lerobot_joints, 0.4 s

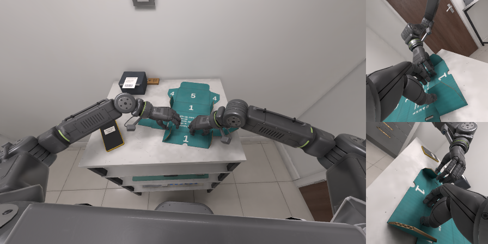R joints 57 45 -75 119 67 -54 -8, 420 -43 865, 7 1 -100, 24 97 3, 28, tips 6 19 104, 18 60 106, 3 60 105, -10 59 102, -23 62 92. L joints 44 50 -56 112 100 -51 -46, 427 67 899, 2 -34 -94, -7 94 -34, 30, tips 12 -17 105, 18 -60 105, 3 -60 105, -10 -60 102, -23 -62 92. Torso joints 696. Base. Camera 122 6 1357, 59 3 -81, 6 -100 0
{"right_j1.pos": 57.0, "right_j2.pos": 45.4, "right_j3.pos": -74.6, "right_j4.pos": 119.0, "right_j5.pos": 67.1, "right_j6.pos": -54.1, "right_j7.pos": -8.0, "right_grip.pos": 35, "right_thumb_x.pos": 6.2, "right_thumb_y.pos": 18.8, "right_thumb_z.pos": 104.0, "right_index_x.pos": 18.4, "right_index_y.pos": 59.7, "right_index_z.pos": 105.7, "right_middle_x.pos": 2.9, "right_middle_y.pos": 59.9, "right_middle_z.pos": 105.3, "right_ring_x.pos": -10.1, "right_ring_y.pos": 59.5, "right_ring_z.pos": 101.9, "right_little_x.pos": -23.1, "right_little_y.pos": 61.7, "right_little_z.pos": 91.6, "left_j1.pos": 43.9, "left_j2.pos": 50.3, "left_j3.pos": -56.0, "left_j4.pos": 112.4, "left_j5.pos": 100.1, "left_j6.pos": -51.0, "left_j7.pos": -45.7, "left_grip.pos": 37, "left_thumb_x.pos": 12.4, "left_thumb_y.pos": -16.9, "left_thumb_z.pos": 104.9, "left_index_x.pos": 17.7, "left_index_y.pos": -59.5, "left_index_z.pos": 105.5, "left_middle_x.pos": 3.4, "left_middle_y.pos": -59.9, "left_middle_z.pos": 105.4, "left_ring_x.pos": -10.5, "left_ring_y.pos": -60.1, "left_ring_z.pos": 102.2, "left_little_x.pos": -23.0, "left_little_y.pos": -61.7, "left_little_z.pos": 91.8, "t1.pos": 696.3, "forward.pos": 0.0, "left.pos": 0.0, "turn_left.pos": 0.0}

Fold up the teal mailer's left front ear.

{"right_j1.pos": 58.2, "right_j2.pos": 43.0, "right_j3.pos": -74.8, "right_j4.pos": 116.0, "right_j5.pos": 67.8, "right_j6.pos": -55.5, "right_j7.pos": -8.4, "right_grip.pos": 35, "right_thumb_x.pos": 18.8, "right_thumb_y.pos": 17.8, "right_thumb_z.pos": 105.0, "right_index_x.pos": 16.5, "right_index_y.pos": 56.8, "right_index_z.pos": 105.7, "right_middle_x.pos": 2.8, "right_middle_y.pos": 59.9, "right_middle_z.pos": 105.3, "right_ring_x.pos": -10.0, "right_ring_y.pos": 59.5, "right_ring_z.pos": 101.9, "right_little_x.pos": -23.7, "right_little_y.pos": 61.0, "right_little_z.pos": 92.2, "left_j1.pos": 42.7, "left_j2.pos": 46.8, "left_j3.pos": -58.1, "left_j4.pos": 110.9, "left_j5.pos": 96.2, "left_j6.pos": -48.9, "left_j7.pos": -44.8, "left_grip.pos": 32, "left_thumb_x.pos": 12.3, "left_thumb_y.pos": -21.4, "left_thumb_z.pos": 104.3, "left_index_x.pos": 17.6, "left_index_y.pos": -59.3, "left_index_z.pos": 105.4, "left_middle_x.pos": 3.4, "left_middle_y.pos": -59.7, "left_middle_z.pos": 105.3, "left_ring_x.pos": -10.5, "left_ring_y.pos": -60.1, "left_ring_z.pos": 102.2, "left_little_x.pos": -23.0, "left_little_y.pos": -61.6, "left_little_z.pos": 91.8, "t1.pos": 695.3, "forward.pos": -0.1, "left.pos": -0.2, "turn_left.pos": 0.0}
